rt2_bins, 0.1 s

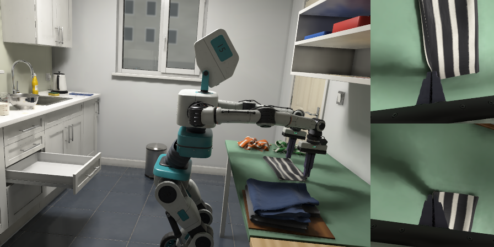R 623 -162 837, -4 0 -100, -100 -3 4, 2. L 615 141 836, -10 -1 -99, -99 -3 10, 2. Base. Camera 61 -1625 1353, -5 98 -20, 100 7 7

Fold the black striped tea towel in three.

0 129 127 127 128 128 128 249 129 127 127 128 129 128 255 128 128 128
